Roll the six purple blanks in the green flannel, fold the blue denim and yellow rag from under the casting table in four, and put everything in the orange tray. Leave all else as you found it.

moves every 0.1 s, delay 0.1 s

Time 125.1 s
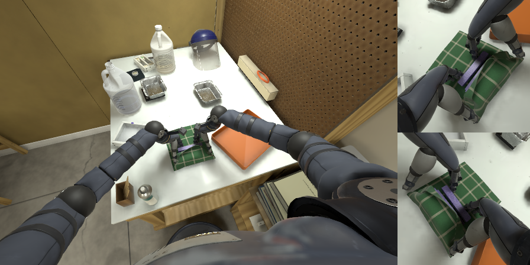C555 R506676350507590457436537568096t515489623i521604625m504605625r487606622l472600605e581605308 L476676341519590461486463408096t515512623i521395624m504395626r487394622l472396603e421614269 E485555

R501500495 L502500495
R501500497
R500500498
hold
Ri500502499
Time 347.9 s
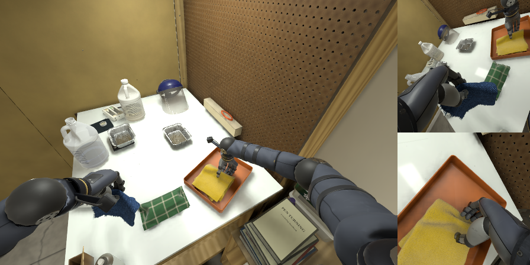C542 R530681370471589466559545567042t515518624i521576626m504575625r487576621l473578609e581598313 L440617306500600500490500401000t514455621i521440625m504442625r488446621l473444610e376597237 E486542

hold
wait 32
R504497504t500499500i500501500m500501500r500501500l500501500 L499500504
R508493509501499499500t500496500i500504500m500504500r500504500l500504500 L498500509500499500500
R509487512502498498500 L496500518500497500500
R507481510503498497500t500496500e507487504 L493500525501495500500
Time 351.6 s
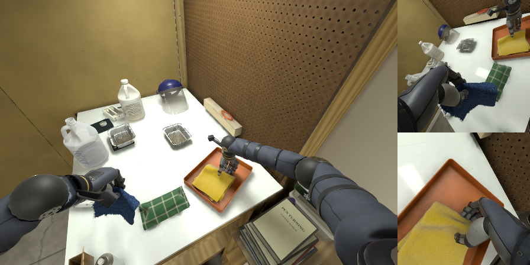C542 R533678373472590467558543569047t515516624i521579626m504578625r487579621l473581609e582597314 L440617310500600500492500400000t514455621i521440625m504442625r488446621l473444610e377598240 E486542

R502473503504496497500t500495500i500504500m500505500r500504500l500504500 L491500532502494500500
R496467495505493496500m500503500 L490501536502493500500
R490465489506491496500t500493500i500506500m500507500r501507500l500504500 L491501538503492500500
R487467487505491496500t500497500i500503500m500503500r501503500 L490500538503492501500
R485476487505491497500t500493500i500507500m500507500r500507500l500506499 L491500535503493501500
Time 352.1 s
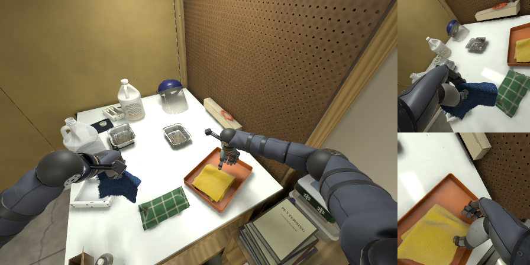C542 R530662371482595473552532579061t515509624i521585626m504585625r488586622l472586609e588590315 L434617329500600503505503400000t514454621i521440625m504442625r488446621l473444610e383600250 E486542

R481485487505489498500t500497500i500503500m500503500r500503500l500504499 L492501532503494500500
R476492484505487498500t500493500i500507500m500506500r500507500l500506498e497497503 L493501527502495500500
R471495481505486498500t500496500i500504500r500504500l500503499 L493500523502495500500
R467496479505485499500t500494500i500506500m501506500r500506500l500504499 L494499521503495501500
R465497478505485499500 L494500520502496501500
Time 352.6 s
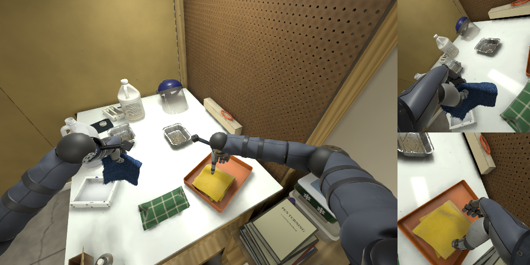C542 R517657362491598480532522592075t515502624i521592626m504592625r488593622l472594607e586589316 L430618344499600507515507401000t514454621i521440625m504442625r488446621l473444610e387601257 E486542

R465497477505486499500t500495500i500504500m500505500r500504500l500504498 L495500520502496500500
R465498477505487499500t500496500i500504500m500504500r500504500l500504498e483504505 L495500520502496500500
R466499478505487499500t501496500i500504500m500504500r500504500l500505498e481503506 L496500519502496500500
R466499478505487499500t501496500i500504500m500504500r500504500l499505497e480504505 L495500518502496501500
R465499477505487499500t500496500i500504500m500504500r500504500l499505498e478505504 L495500519502496501500
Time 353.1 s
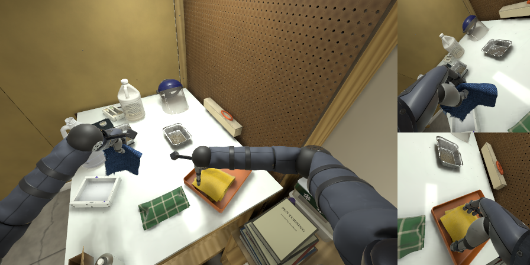C542 R499656350498599488508512599089t515495624i521599626m504598626r487599622l472598605e577591318 L428618354498599510522510403000t514454621i521440625m504442625r488446621l473444610e391601263 E486542

R465499477505486499500t500496500i500504500m500504500r500504500l500504498 L495500519502496500500
R465502478504485499500m500503500 L497501515502497500500
R466505479503485500500t500498500i499502500m500503500r500503500l500502499 L498500510
R467510480503485501500 L498499507501498500500
R468515482503485501500t500498499i500503499m500502499r500502500l500501499e479507499 L499499505501498500500
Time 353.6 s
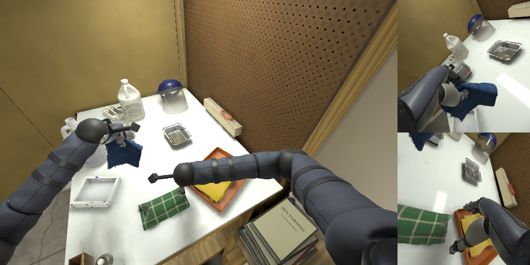C542 R481658339501600495481505598096t515490624i521603625m504603626r487604622l472603603e565596319 L426618362497599512526512404000t514454621i521440625m504442625r488446621l473444610e394600267 E486542

R469520483502485501500m500502500e478507499 L499500504
R470521484502486501500t500498500m500502500r500502500l500501499 L499500504501499501500
R473521486502488501500 L499500504
R477520488502489501500i500501500m500501500l499504498 L499500503500499500500
R482516491501491501500 L500500502
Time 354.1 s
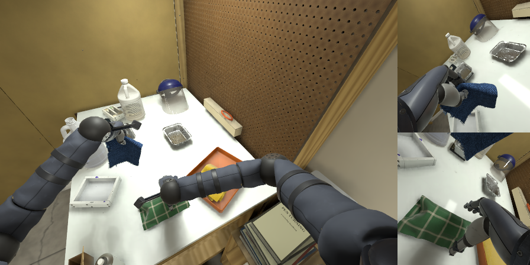C542 R465669331500600499458501591096t515488623i521605624m504606625r487607622l473601604e554600317 L425618364496599513528514405000t514454621i521440625m504442625r488446621l473444610e395600268 E486542

R488512493501494500500 L500499502
R494505497
R498501499500499501500
R500500500
R501500500500500500500
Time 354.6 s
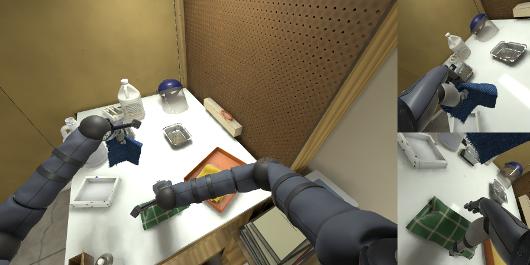C542 R462672329500600500453500588096t515488623i521605625m504606625r487607622l472604602e552602316 L425618365496599513528513405000t514454621i521440625m504442625r488446621l473444610e395600269 E486542

hold
hold
hold
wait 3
R500502500
R500506501
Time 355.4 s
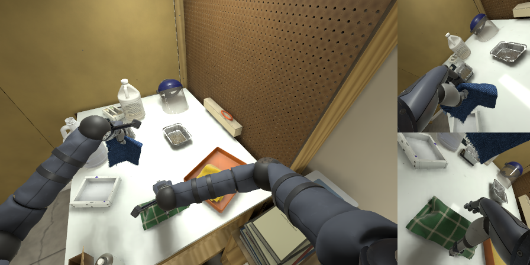C542 R462672330500600500453500588096t515488623i521605625m504606625r487607622l472604602e552602316 L425618365496599513528513405000t514454621i521440625m504442625r488446621l473444610e395600269 E486542

R500509501e497501499
R500511500
R499513501
R500515500500501500500
R500515500
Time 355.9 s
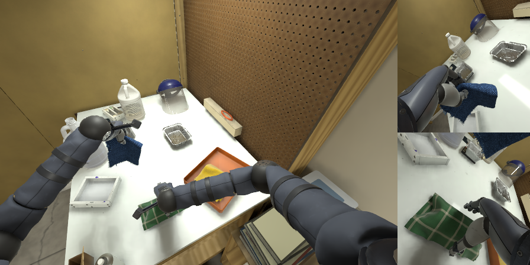C542 R462679330500600500453500588096t515488623i521605625m504606625r487607622l472604602e550604314 L425618365496599513528513405000t514454621i521440625m504442625r488446621l473444610e395600268 E486542

R500515500
R500515500
R500513500
R500509500
R500507499
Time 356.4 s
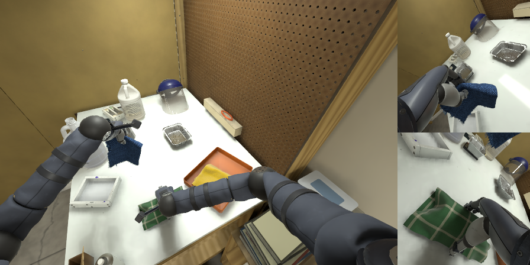C542 R462686330500600500453500588096t515488623i521605625m504606625r487607622l472604602e549608312 L425618365496599513528513405000t514454621i521440625m504442625r488446621l473444610e395600268 E486542

hold
R501501500
hold
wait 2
R500500500t500503501i500498501m500499500r500494500l500496502
Rt500511503i500494502m500497500
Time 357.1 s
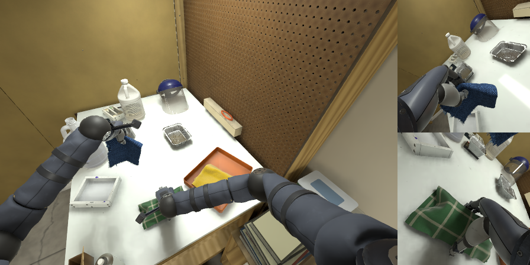C542 R462687330500600500453500588096t515488623i521605624m504606625r487606622l472604603e549608311 L425618365496599513528513405000t514454621i521440625m504442625r488446621l473444610e395600268 E486542

Rt500504501i500497501m500499500
R500500500t500499500i500499500m500499500r500502500l500501499
Rt501500500i500499500m500499500r500498500l500498501
R500500500t500511502i500495501m500496500
Rt500521503i499491502m500494500
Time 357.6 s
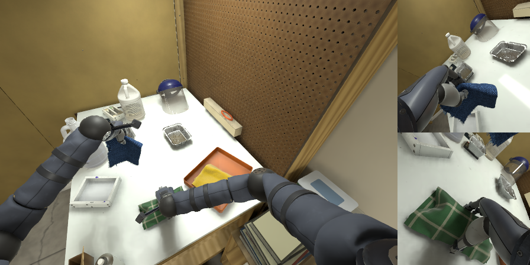C542 R462687330500600500453500588091t515495625i521600626m504603625r487600622l472600605e549608311 L425618365496599513528513405000t514454621i521440625m504442625r488446621l473444610e395600268 E486542

Rt500520503i499492502m500494501r500498500
Rt501521502i500491502m500495501r500498500
R501502501t501526500i500487502m500495500l500499501
Rt501527499i500485502m500495500e498497502
R500502502t501527499m500494500
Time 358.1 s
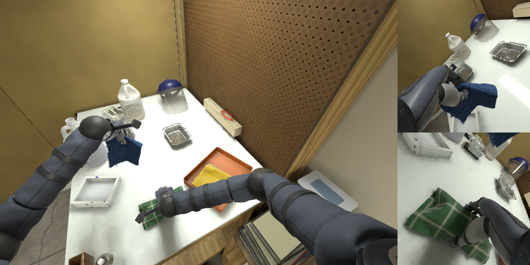C542 R461686331500600501453499588080t516504627i521599626m504599625r487599621l472598606e548608312 L425618365496599513528514405000t514454621i521440625m504442625r488446621l473444610e395600269 E486542

Rt501527498i500484502m500492500r500497500l501498501
Ri500483502
hold
Rt501528498m500492501r500497500
Ri500483502l500499500
Rr500496500
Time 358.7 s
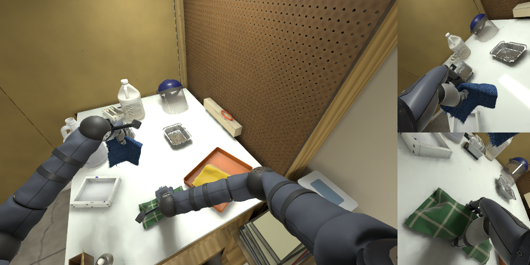C542 R461687331500600501453499588080t516504626i521598626m504599625r487598621l473596606e548607312 L425618365496599513528513405000t514454621i521440625m504442625r488446621l473444610e395600269 E486542

Rm500491500
hold
Rr500497501
Rr500497501
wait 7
R500500499
R500498499
R501496500
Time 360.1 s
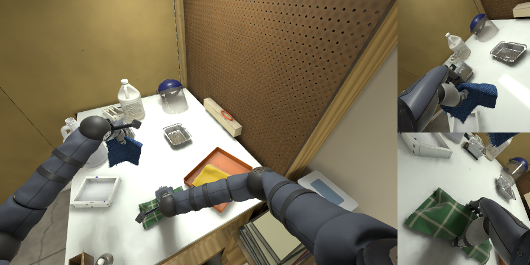C542 R461686331500600501453499588079t516504626i521598626m504598625r487598621l473595606e548607312 L425618365496599513528513405000t514454621i521440625m504442625r488446621l473444610e395600268 E486542

R501495500
R500493500
R499491500
R499489500
R500489500
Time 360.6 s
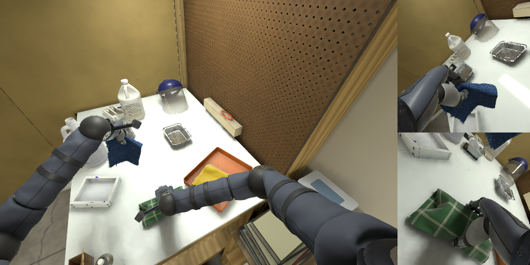C542 R461684331500600500453500589080t516503626i521598626m504598625r488597621l473595606e549606313 L425618364496599513528513405000t514454621i521440625m504442625r488446621l473444610e395600268 E486542

R500488500
R500489500
R500491500
R500493499
hold
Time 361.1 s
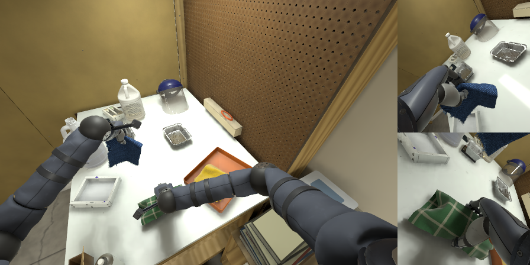C542 R461679331500600500453500588080t516503626i521598626m504598625r488597621l473595606e550605314 L425618364496599513528513405000t514454621i521440625m504442625r488446621l473444610e395600268 E486542

hold
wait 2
R500494500
R500488500
R501481501500501500500e502490507
R502477501500502500500e503489508
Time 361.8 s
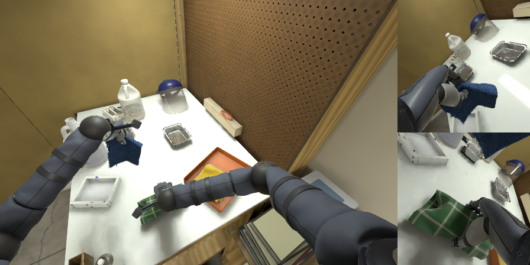C542 R462676331500600500454500589080t516503626i521598626m504598625r488597621l473595606e551603315 L425618364496599513528513405000t514454621i521440625m504442625r488446621l473444610e395600268 E486542

R505475502500504500500e505490507
R507476504500506500500e506491506
R512479507500508500500e508492505
R517484510500509500500e511494503
R521487513500510500500e515495503
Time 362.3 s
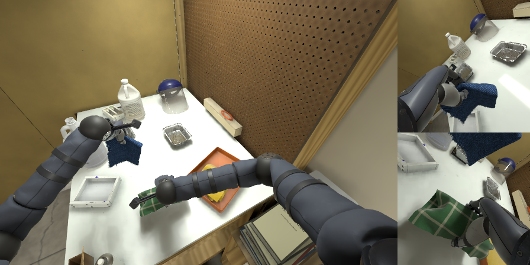C542 R466664333500600500463500593080t516503626i521598626m504598625r488597621l473595606e555598318 L425618364496599513528513405000t514454621i521440625m504442625r488446621l473444610e396600268 E486542

R524489515500510500500e516495502
R525491515500510500500e517495502
R525493515500510500500e517495501
R525496514500510500500e517497500
R526497514500510499500e516497499
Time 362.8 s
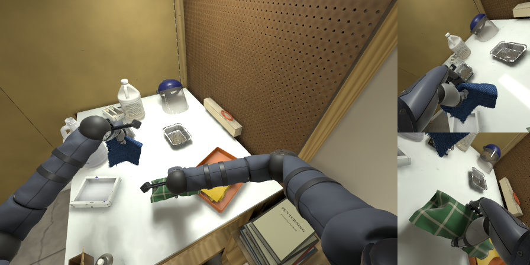C542 R478660341500600500481500598080t516504626i521598626m504598625r488597621l473595606e564596319 L425618364496599513528513405000t514454621i521440625m504442625r488446621l473444610e395600268 E486542

R526498514500510500500e516498499
R526498514501510500500e516497499
R527498513500511499500
R527498513500511499500
R528499512500510500500
